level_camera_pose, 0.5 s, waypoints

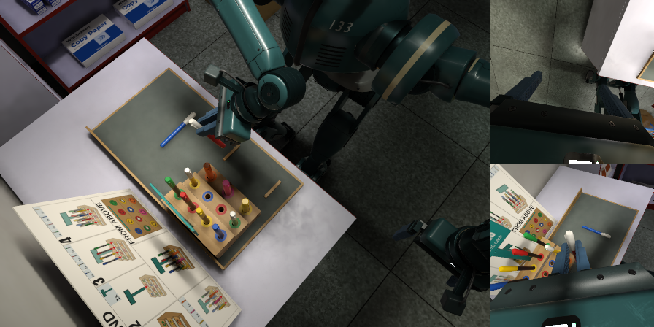R -96 587 298, -70 71 5, 7 -1 100, 13. L 329 636 44, 0 100 0, -72 0 69, 110. Base. Camera 824, -2 94 35, 100 2 0
R476647325430571505507499600013 L582659261500600500428500569110 B500500500

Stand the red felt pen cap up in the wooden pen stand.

R482647298431542441435500576000
